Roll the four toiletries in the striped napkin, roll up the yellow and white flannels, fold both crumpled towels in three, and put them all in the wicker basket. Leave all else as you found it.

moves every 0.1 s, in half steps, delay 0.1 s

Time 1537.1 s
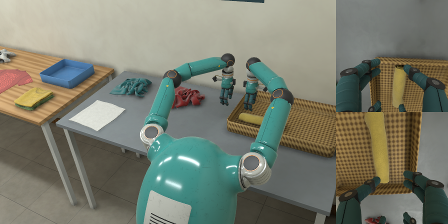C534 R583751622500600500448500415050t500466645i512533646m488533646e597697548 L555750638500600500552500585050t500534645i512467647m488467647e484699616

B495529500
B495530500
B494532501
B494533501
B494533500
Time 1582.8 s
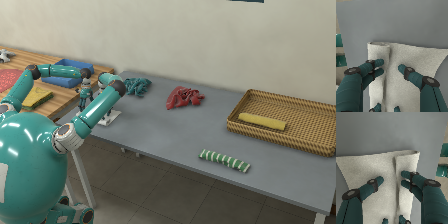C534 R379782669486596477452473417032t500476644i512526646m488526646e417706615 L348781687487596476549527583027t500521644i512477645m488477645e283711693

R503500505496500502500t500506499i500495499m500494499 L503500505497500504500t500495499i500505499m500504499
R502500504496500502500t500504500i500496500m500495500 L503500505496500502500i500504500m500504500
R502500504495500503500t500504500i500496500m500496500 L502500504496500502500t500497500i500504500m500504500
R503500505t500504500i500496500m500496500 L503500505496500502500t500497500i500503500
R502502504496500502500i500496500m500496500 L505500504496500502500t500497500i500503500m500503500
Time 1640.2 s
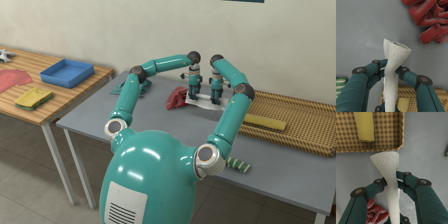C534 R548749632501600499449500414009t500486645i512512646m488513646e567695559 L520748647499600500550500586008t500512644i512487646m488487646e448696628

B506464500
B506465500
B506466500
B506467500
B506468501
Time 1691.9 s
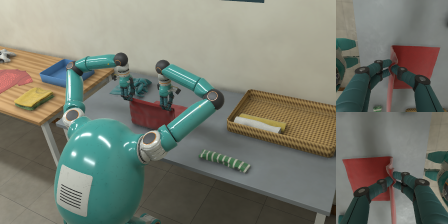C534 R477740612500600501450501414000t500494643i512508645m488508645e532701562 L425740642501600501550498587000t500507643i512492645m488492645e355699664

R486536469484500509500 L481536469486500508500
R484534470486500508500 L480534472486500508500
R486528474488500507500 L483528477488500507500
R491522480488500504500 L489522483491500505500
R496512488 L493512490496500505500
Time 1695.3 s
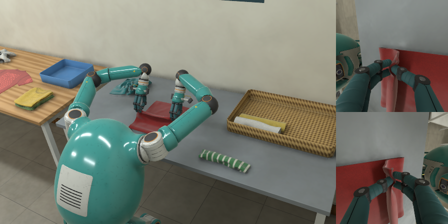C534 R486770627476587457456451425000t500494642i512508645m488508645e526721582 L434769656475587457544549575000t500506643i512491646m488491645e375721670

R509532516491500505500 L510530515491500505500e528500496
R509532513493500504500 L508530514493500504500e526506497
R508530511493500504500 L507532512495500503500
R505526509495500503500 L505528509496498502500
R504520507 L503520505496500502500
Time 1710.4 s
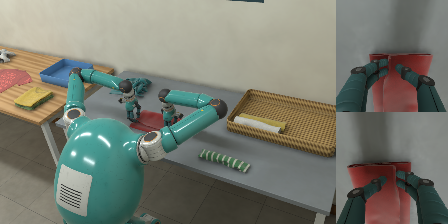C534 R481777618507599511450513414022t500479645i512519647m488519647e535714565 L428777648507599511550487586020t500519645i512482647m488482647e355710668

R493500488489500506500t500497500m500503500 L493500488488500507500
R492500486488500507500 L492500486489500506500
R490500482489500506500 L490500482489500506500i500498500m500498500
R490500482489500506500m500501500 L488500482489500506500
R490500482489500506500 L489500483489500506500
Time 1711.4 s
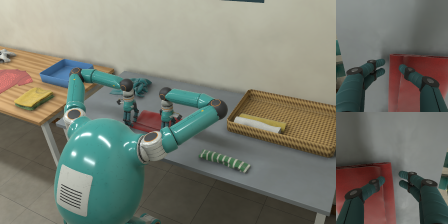C534 R475776609498600495450495414030t500476645i512523647m488523647e536714565 L423776639498600495550505586029t500524645i512477647m488477647e354709668

R494492489 L493492490502500499500
R497496495 L497496495
hold
L500500500
hold
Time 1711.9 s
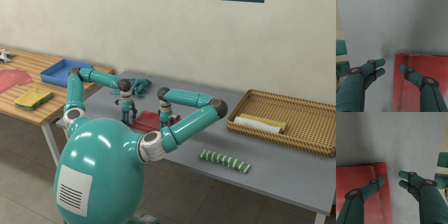C534 R474775607498600496450496414030t500476645i512523647m488523647e536714564 L422774637498600496551504586029t500524645i512477647m488477647e354709668

hold
R504498512t500499500i500502500m500501500 L509498509t500502500i500499500m500499500
R510494527t500496500i500504500m500504500 L518496520t500504500i500496500m500496500
R514490542501500502500 L528492530
R517488552t500496500i500503500m500504500e491498516 L536490537499500503500t500504500i500496500m500496500
R519488556t500497500i500503500m500503500e490498519 L540490540t500503500i500497500m500497500
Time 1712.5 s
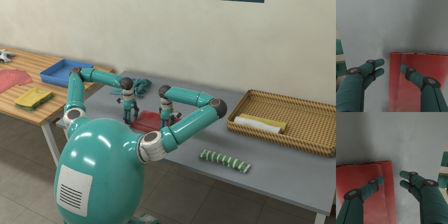C534 R476773614498600496450495414036t500473645i512526647m488526647e534714567 L426773642498600496550505586036t500527645i512474647m488474647e357709668

R520488558500500500500t500496500i500504500m500504500e489500522 L539490543t500504500i500496500m500496500
R523492558498500501500e487498523 L538492545500500500500
R524496557t500496500i500504500m500504500e487504526 L536496546498500501500t500503500i500496500m500496500
R527502554497500504500e487508526 L534502550496500502500t500502500
R530508552497500504500t500497500i500503500m500503500 L531508554496498502500t500503500i500497500m500497500
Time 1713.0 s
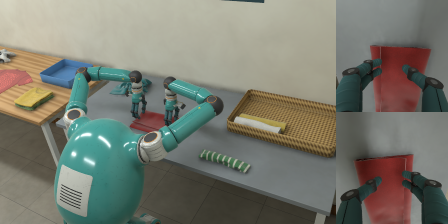C534 R482771629497600494450493414046t500468645i512531647m488531647e531715573 L436771654496600494550507586045t500532645i512469647m488469647e365711669

R531508554496500502500 L529510553496498502500
R530508552496500502500t500498500i500502500m500502500 L530510552496500502500t500502500i500498500m500498500
R525514546496500502500 L525514546496500502500
R522518536496500502500 L520518537496500502500
R513522525 L513522525
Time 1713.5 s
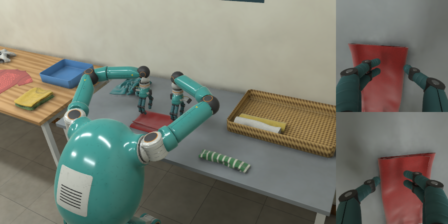C534 R490775642494599490450488414051t500465645i512533647m488533647e527719581 L444774667494599489549512586050t500534645i512467647m488467647e373715670

R508522514 L508522514
R504518507 L504520507e504502500
R502514504 L504514503
R501508502
L500502500
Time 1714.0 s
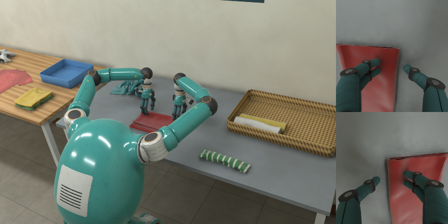C534 R492780645494599489450488414051t500465645i512533647m488534647e526721582 L446779670494599489550513586051t500534645i512467647m488467647e375717670

hold
hold
R499502498t500501500m500499500 L499502498
R498504496
R496506493 L498504496
R495506491498500501500i500499500 L497506495498502501500t500499500i500501500m500501500
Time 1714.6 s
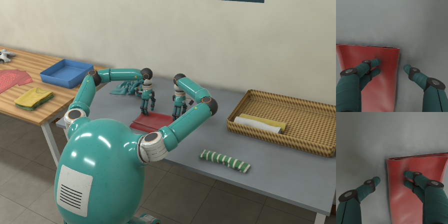C534 R492780644494599490450488414050t500466645i512533647m488533647e527722582 L446779669494599489550512586051t500534645i512467647m488467647e374717670

R495508491 L496508493
R493508492498502501500 L499508494499500503500
R494506494 L498506496
R497504495498500501500 L498504496498500501500
R498502496e498492501
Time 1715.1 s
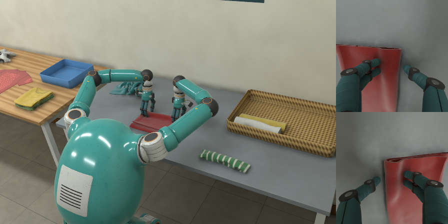C534 R490782642493599488449486415049t500466645i512532647m488533647e527722581 L445781668492599488550514586049t500534645i512468647m488468647e375718670

Re498492501
hold
hold
Rt500502500i500498500m500498500 Lt500498500i500502500m500502500
R500502500t500504499i500497499m500497499 L500502500t500496500i500503500m500503500
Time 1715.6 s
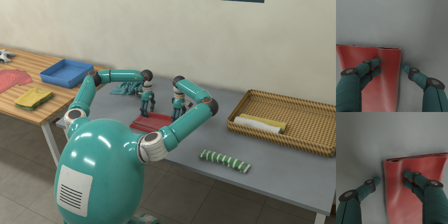C534 R490782642493599488450486415049t500466645i512532647m488532647e527721581 L445781668492599488550515585049t500533645i512468647m488468647e375718670

R500504500t500502500i500498500m500498500 L500504500t500499500i500502500m500502500
R500506500t500504499i500496499m500496499 L500504500t500495499i500504499m500504499
R500506500t500501500i500499500m500499500 L500504500t500498500i500503500m500503500
R500506500t500505500i500496500m500497500 L500504500t500496500
Rt500500501i500499501m500499501 L500504500t500500501i500501500m500501500
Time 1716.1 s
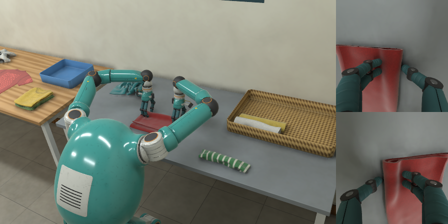C534 R490783642493599488450486415042t500470645i512529646m488530646e527722581 L445782667492599488550515585041t500529645i512471647m488471646e375718670

R500504500t500505500i500496500m500496500 L500506500t500496499i500503499m500503499
R500506500t500499500i500499500m500499500 Lt500493498i500506499m500506499
Rt500499500m500499500 Lt500494498i500505499m500505499
L501504502t500498500
L501506502i500502500m500502500
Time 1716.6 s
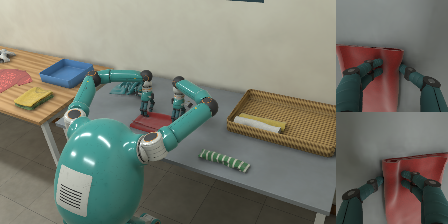C534 R490783642493599488450486415039t500472645i512529646m488529646e527722581 L445782667492599488550515585032t500523644i512474646m488474646e375718670

Rt500498501 Lt500502501
Li500501501m500501501
Rt500500501i500498501m500498501 L501506502
Rt500505499i500496500m500496500 Lt500497499i500504500m500504500
Rt500513496i500490498m500490498 Lt500496499
Rt500518494i500486496m500486496
Ri500487497m500487497
Rt500508498 Lt500494499i500507499m500507499
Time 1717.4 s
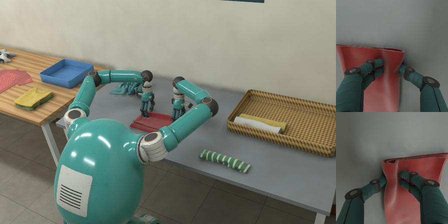C534 R490783641493599488450485415018t500485642i512520645m488520645e527722581 L445782667492599487550515585030t500522644i512475646m488475646e375718670

Rt500501501i500495500m500496500 Lt500490498i500510498m500510498
Rt500498502i500498501m500499501
R503506501t500498502i500499501 Lt500493498i500509498m500509498
Rt500498502i500500501m500500501 Lt500496499m500507499
Rt500495503i500501502m500501502 Li500506499
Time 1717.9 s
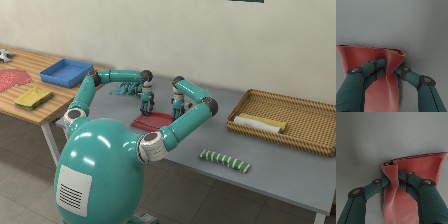C534 R490783642493599488450486415016t500485643i512518645m488518645e527722581 L445782667492599487550515585016t500514643i512481645m488481645e375718670

Rt500499501i500501501m500501501 Lt500493498i500508498m500509498
Rt500504499i500497500m500497500 Lt500492497i500509498m500509497
Rt500511496i500493498m500493498 Lt500485493i500515495m500515495
R501506502t500515494i500489497m500489497 Lt500484492i500516495m500516495
Rt500520490i500484494m500484494 Lt500484492i500514495m500515495
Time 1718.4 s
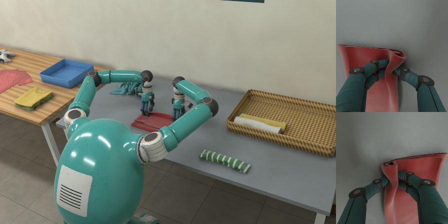C534 R490783641492599488450486415013t500487644i512517645m488517645e527722581 L445782667492599488550514585006t500510642i512488643m488486644e375718670

Rt500519491i500483494m500483494 Lt500484492i500512496m500514495
Rt500518491i500484494 Li500512496m500514495
R503506501m500485495 Lt500484492
Lt500483492
R503508501i500485494m500485494 Li500512495m500514494
Rt500518490 Lm500515494
R503506501 L498506501i500513495
Lt500482491
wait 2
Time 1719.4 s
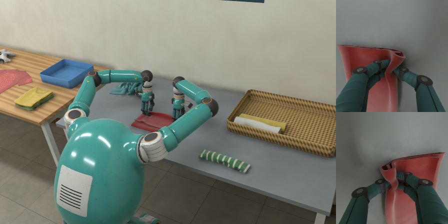C534 R490783642492599488450486415005t500491643i512513644m488512644e527722581 L445782667493599488550514585003t500510643i512490644m488488645e375718670

Li500514495m500516494
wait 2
Lt500481490i500514494
Lm500516493
hold
R503502501 L498502501
R502496499502500499500 L497496499500500500500
R501488497 L496488497502500499500
R498480496503500496500 L497480495504500498500
R498474496503500496500 L497474495504500498500
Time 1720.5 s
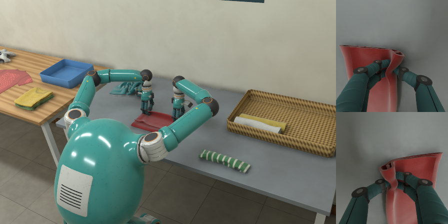C534 R489780641494599489450487414004t500491643i512512644m488512644e528721580 L444779667493599489550513586003t500510643i512490644m488489645e373717670

R497472495504500498500 L497472495504500498500
R496466493507500496500 L495466491507500496500
R494458489510500493500 L493458488511500494500
R492454486511500492500 L492454486512500493500
R491454484514500492500e507466476 L492452486512500493500
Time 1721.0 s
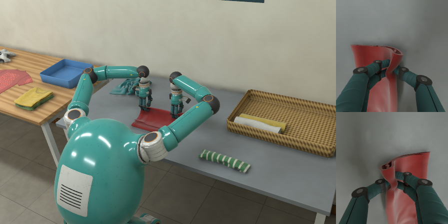C534 R488770639499600496449496414004t500491643i512511644m488512644e529715577 L443769665498600497550504586003t500510643i512490644m488489645e369711669

R491454484514500492500i500486495 L492452486512500493500
R492452486512500493500 L493452488514500492500i500514494
R494450494514500492500t500519490 L496452493513500491500
R501446502516500491500m500485494 L501448502515500490500
R506448511515500490500i500486494 L506446511518500490500i500514494
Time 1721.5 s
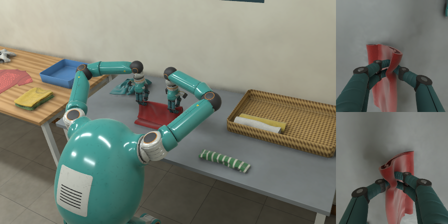C534 R487757637506599510450512414004t500490643i512510644m488511644e530707572 L442756663506599510550489586003t500510643i512491644m488489645e364704667

R510448518517500489500 L509446516518500490500e492470489
R510448519518500490500t500520489 L511448521518500490500e493470488
R513448520518500490500 L512448523518500490500t500480489
R515450524517500489500 L515450524518500490500
R517454527517500489500e493478495 L517454527518500490500
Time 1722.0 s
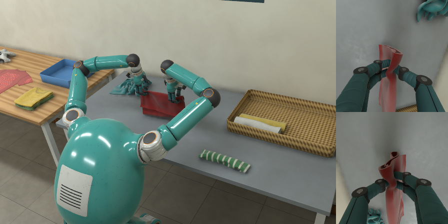C534 R491743643515596525452530417004t500490644i512510644m488511644e528702570 L446742669515596526548470583003t500510643i512491644m488489645e363697664

R519464535518500490500e491482500 L519464535516500491500
R525472541516500491500e493490504 L522472540514500492500
R527478545514500492500 L527476545514500492500
R527478545514500492500 L527478547514500492500
R525478546514500492500 L526480547514500492500m500515494
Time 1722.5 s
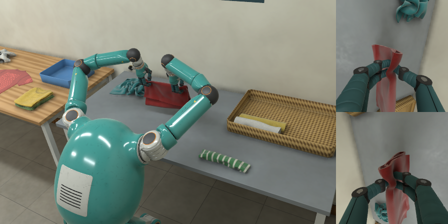C534 R497735654523590538455544422003t500490644i512510644m488510644e526699572 L452734680521590538545456578003t500510644i512491644m488490645e366696663

R525480546514500492500 L525480546513500491500
R523484538512500493500 L523484538511500492500
R518488529509500495500 L517488527509500495500i500514494
R509492516 L509494516
R503496505 L501496506504500498500
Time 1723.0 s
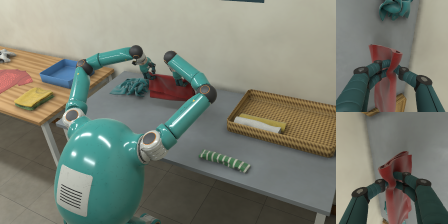C534 R502731663527585545457552426003t500489644i512510644m488510644e524699574 L457730689526585545543448574003t500510644i512492644m488490645e369696663

R500498500502500499500
hold
hold
hold
hold
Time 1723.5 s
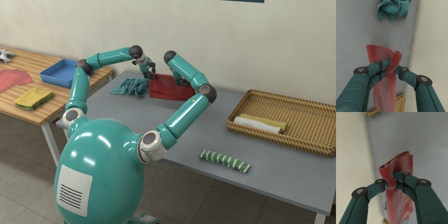C534 R502731663527585546457553427003t500489644i512510644m488510644e525699574 L457730689527585546543447573003t500510644i512492644m488490645e368696663

L500500500
hold
hold
hold
hold
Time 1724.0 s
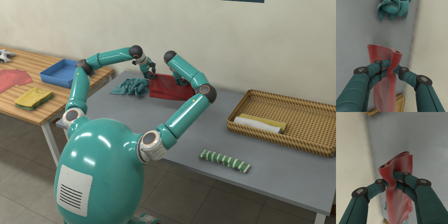C534 R502731663527585546457553427003t500489644i512510644m488510644e525699574 L457730689527585546543447573003t500510644i512492644m488490645e368696663

hold
hold
hold
hold
hold
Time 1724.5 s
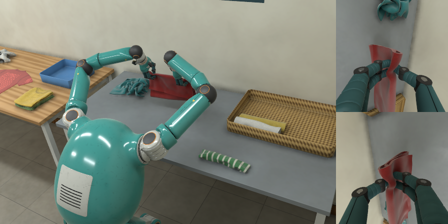C534 R502731663527585546457553427003t500489644i512510644m488510644e525699574 L457730689527585546543447573003t500510644i512492644m488490645e368696663

hold
hold
hold
hold
hold
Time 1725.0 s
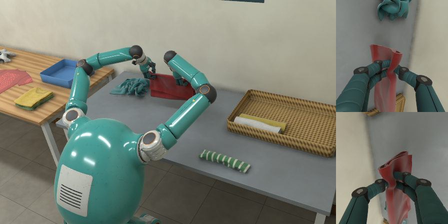C534 R502731663527585546457553427003t500489644i512510644m488510644e525699574 L457730689527585546543447573003t500510644i512492644m488490645e368696663

hold
hold
hold
hold
hold
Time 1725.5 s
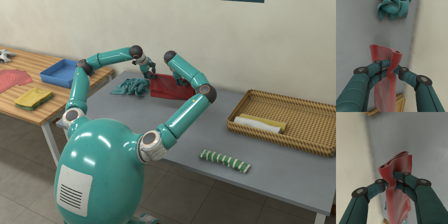C534 R502731663527585546457553427003t500489644i512510644m488510644e525699574 L457730689527585546543447573003t500510644i512492644m488490645e368696663

hold
hold
hold
hold
hold
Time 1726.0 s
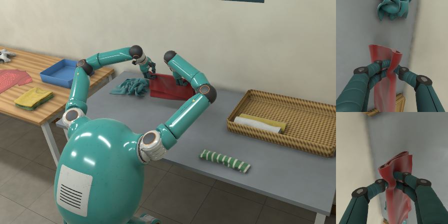C534 R502731663527585546457553427003t500489644i512510644m488510644e525699574 L457730689527585546543447573003t500510644i512492644m488490645e368696663

hold
R501500502 L501500502
R505496509502500499500 L504496507
R509492516504500498500 L509492516504500498500
R515486524507500496500 L515486524507500496500
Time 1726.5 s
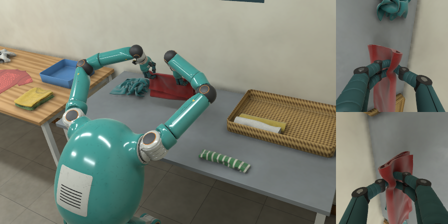C534 R503730665527584547458554427003t500489644i512509644m488510644e524700575 L458729691527584547542446573003t500510644i512492644m488490645e369696663

R519482531509500495500 L519482531507500496500
R521480534509500495500e489490508 L521480534509500495500
R521480534509500495500e488492511 L518482533509500495500
R515482528507500496500 L515484528507500496500
R510490519505500497500 L512488518505500497500
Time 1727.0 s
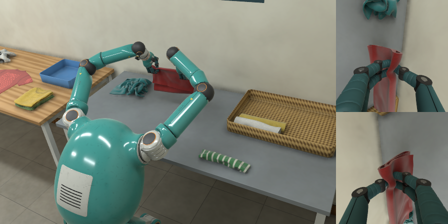C534 R508725674530580552460560431003t500489644i512509644m488510644e522699577 L463724699530580552540440569003t500510644i512492644m488490645e373696663

R506494511 L506494511
hold
hold
L500500500
hold
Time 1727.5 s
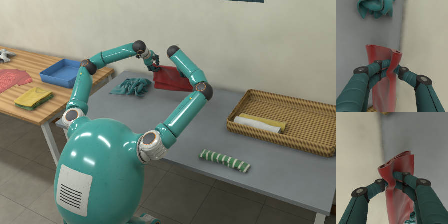C534 R509724675531579553460561432003t500489644i512509644m488510644e521699578 L464724700530579553540439568003t500510644i512492644m488490645e374696663

B500499500
B500497500
B501494500
B501492500
B501489500
